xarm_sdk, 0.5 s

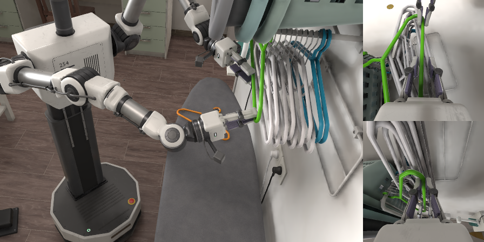R 816 156 1479, 48 84 25, 0 29 -96, 9. L 711 257 1508, 98 -14 -13, -10 21 -97, 24. Camera 1129 -423 2043, -51 51 -69, 66 74 6
right.set_servo_cartesian([816.4, 156.0, 1478.8, -75.3, 8.3, -27.9])
right.set_gripper_position(78)
left.set_servo_cartesian([711.1, 256.9, 1507.8, -97.9, 10.9, -99.5])
left.set_gripper_position(213)

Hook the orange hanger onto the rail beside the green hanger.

right.set_servo_cartesian([815.9, 155.4, 1479.2, -75.4, 8.2, -27.9])
right.set_gripper_position(3)
left.set_servo_cartesian([684.4, 234.0, 1480.4, -98.1, 9.4, -100.0])
left.set_gripper_position(319)
